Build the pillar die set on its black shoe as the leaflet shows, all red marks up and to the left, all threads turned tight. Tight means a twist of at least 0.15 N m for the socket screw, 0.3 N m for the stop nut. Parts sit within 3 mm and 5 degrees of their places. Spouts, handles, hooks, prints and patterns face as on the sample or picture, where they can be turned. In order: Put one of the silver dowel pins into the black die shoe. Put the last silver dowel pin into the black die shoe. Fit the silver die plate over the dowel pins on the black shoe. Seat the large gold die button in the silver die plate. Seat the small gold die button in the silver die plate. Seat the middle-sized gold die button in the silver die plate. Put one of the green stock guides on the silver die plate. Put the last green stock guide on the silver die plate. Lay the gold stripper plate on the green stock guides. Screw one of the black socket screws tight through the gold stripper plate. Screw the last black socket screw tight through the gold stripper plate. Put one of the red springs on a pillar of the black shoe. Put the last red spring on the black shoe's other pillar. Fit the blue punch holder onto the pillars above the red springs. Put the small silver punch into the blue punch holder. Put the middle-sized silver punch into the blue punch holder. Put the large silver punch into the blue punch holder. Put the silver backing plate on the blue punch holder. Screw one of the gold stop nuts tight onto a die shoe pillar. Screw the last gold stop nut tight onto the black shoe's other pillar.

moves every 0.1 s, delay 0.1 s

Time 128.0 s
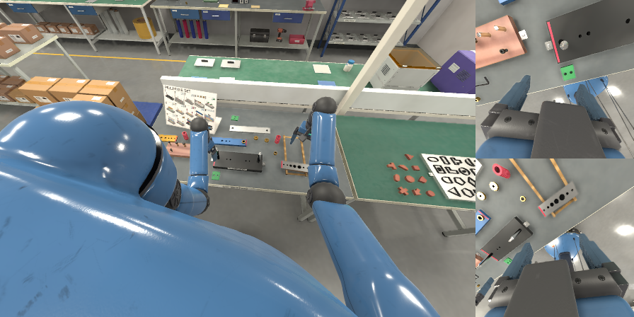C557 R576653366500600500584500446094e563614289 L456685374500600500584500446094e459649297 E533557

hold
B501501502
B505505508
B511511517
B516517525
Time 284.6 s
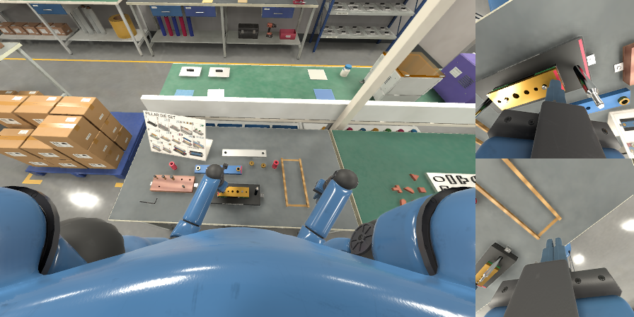C560 R594690307500600501582501443005e550652243 L474714324500600500418500557000e446652249 E500560

hold
hold
L499506499499515501500
L499506499500531501500
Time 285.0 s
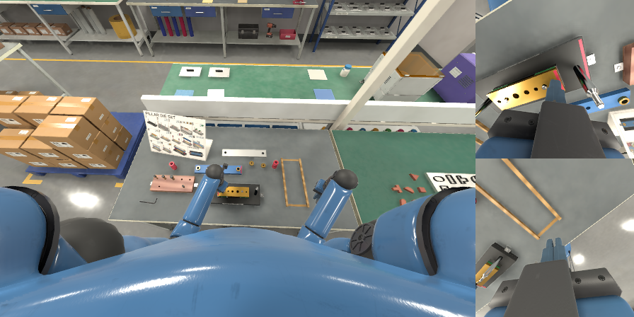C560 R594690307500600501582501443005e550652243 L474714324500600500419500559000e446652249 E500560

L499506499500545500500
L499506499499554500500
L499506499499558500500
L499506499499558500500
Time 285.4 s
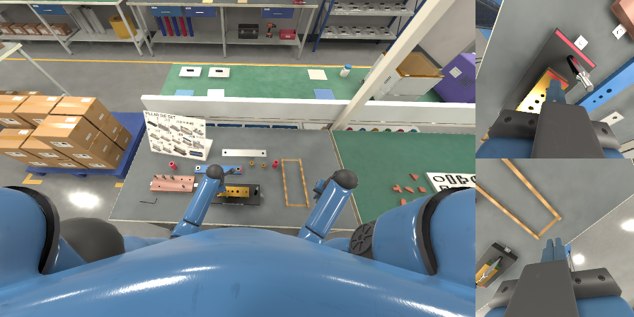C560 R594690307500600501582501443005e550652243 L474714324500600500477500597000e446652249 E500560

L499506499499558500500
L499506499500559500500
L499506499500559500500
L499506499499558500500
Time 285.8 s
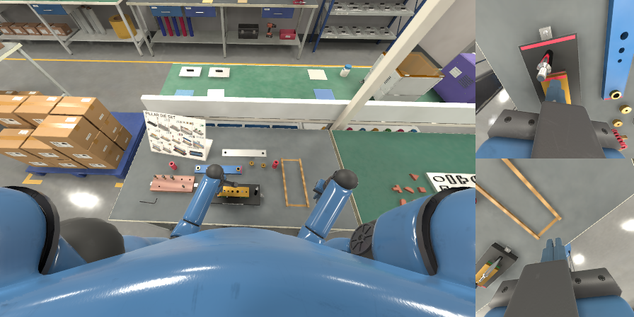C560 R594690307500600501582501443005e550652243 L474714324500600500551499586000e446652249 E500560

L499506499499558500500
L499506499500559500500
L499506499500559500500
L499506499499559501500
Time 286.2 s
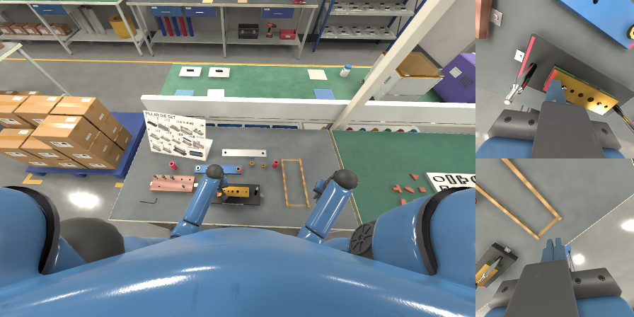C560 R594690307500600501582501443005e550652243 L474714324500600500599499516000e446652249 E500560

L499506499499558501500
L499506499500558500500
L499506499500559500500
L499506499499559500500
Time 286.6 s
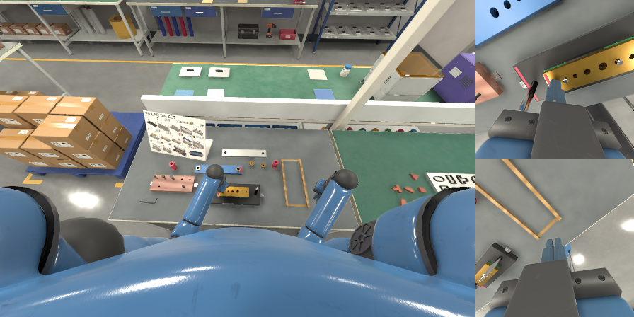C560 R594690307500600501582501443005e550652243 L474714324500600501568500427000e446652249 E500560

L499506499499559500500
L500506499500558500500
L500506499500558500500
L500506499499559500500
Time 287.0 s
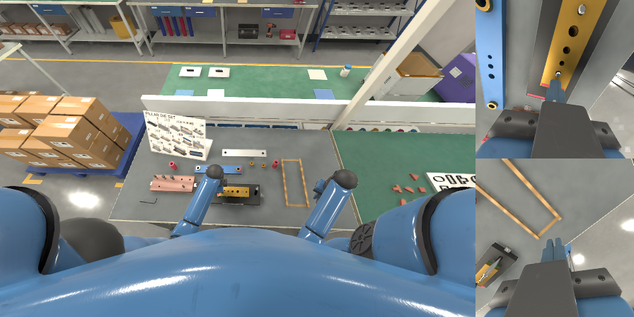C560 R594690307500600501582501443005e550652243 L474714324500600500487501401000e446652249 E500560

L500506499499559500500
L500506499500559500500
L500506499500559500500
L500506499500557500500
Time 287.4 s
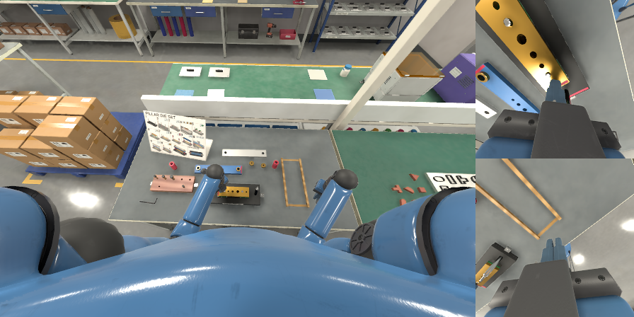C560 R594690307500600501582501443005e550652243 L474714324500600500415500447000e446652249 E500560

L499506499499549500500
L499506499499538500500
L500506499500521500500
L500506499500507500500
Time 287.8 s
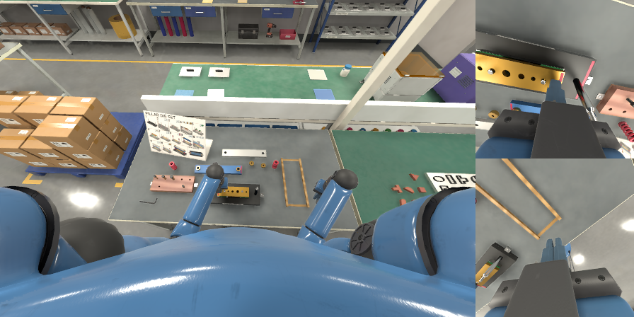C560 R594690307500600501582501443005e550652243 L474714324500600500400500509000e446652249 E500560

hold
L499506499499501500500
hold
hold
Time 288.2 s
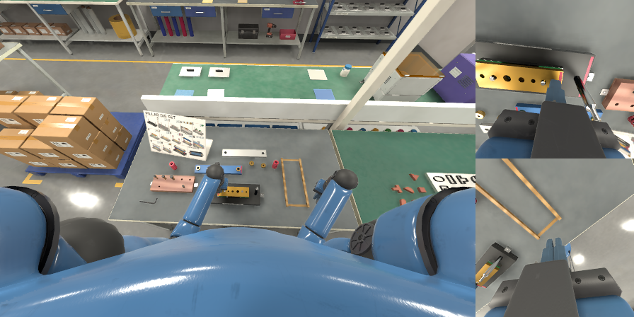C560 R594690307500600501582501443005e550652243 L474714324500600500401500511000e446652249 E500560

L500502499
L500498500500498500500
L500497500500486500500
L500497500500472500500
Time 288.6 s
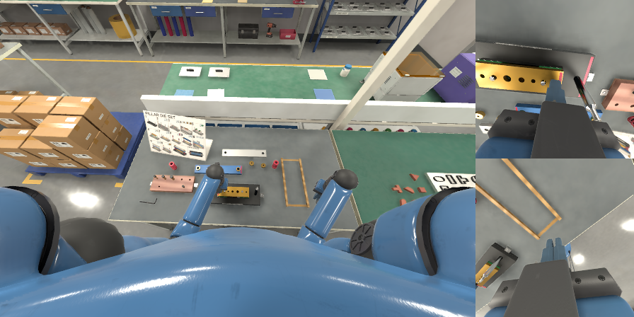C560 R594690307500600501582500443005e550652243 L474714323500600500400500510000e446652248 E500560

L500498499500458500500
L500499499500447500500
L500500500500443500500
L500500500500443500500
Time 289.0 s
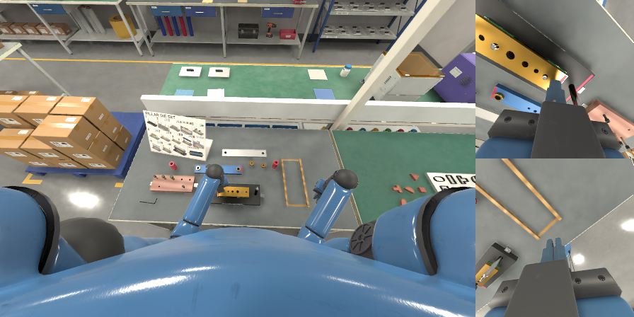C560 R594690307500600501582501443005e550652243 L474713323500600500413500452000e446652248 E500560

L500500500500443500500
L500500500500442500500
L500500500500442500500
L500500500500443500500
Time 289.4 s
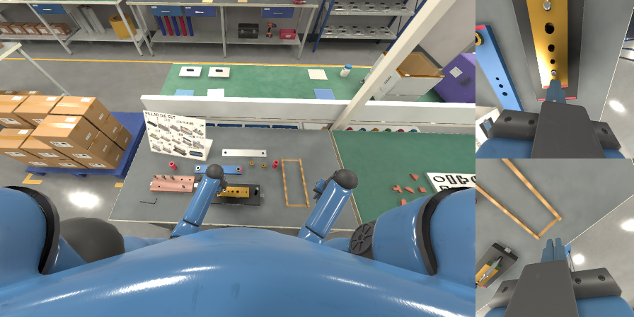C560 R594690307500600501582500443005e550652243 L474713323500600500481500402000e446652248 E500560

L500500500500443500500
L500500500499443500500
L500500500499443500500
L500500500500442500500
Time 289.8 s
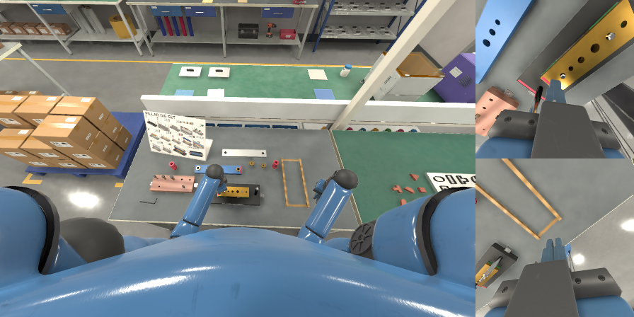C560 R594690307500600501582500443005e550652243 L474713323500600500563500423000e446652249 E500560

L500500500500442500500
L500499500500443500500
L500499500500443501500
L500500500500443501500
